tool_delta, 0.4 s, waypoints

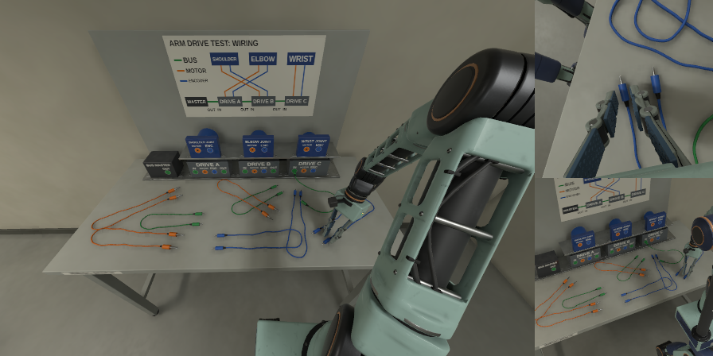R 234 624 374, -23 96 -17, -57 1 82, 22. Base. Camera 664, 0 67 74, 100 0 0

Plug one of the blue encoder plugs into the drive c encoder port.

R494500520499499499500
